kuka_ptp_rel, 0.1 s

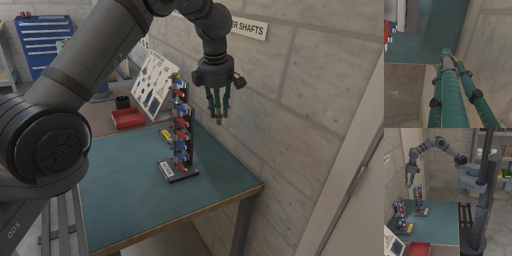R joints -7 -49 44 74 -17 57 -133, 507 446 241, 15 19 -97, 7 98 20, 31. Torso joints 869. Base. Camera 428 -250 608, -1 86 -51, 100 3 3

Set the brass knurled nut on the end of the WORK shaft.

PTP_REL {A1 -2.72, A2 1.36, A3 -2.13, A4 -1.38, A5 -1.89, A6 6.61, A7 -1.56}
GRIP(23.6)
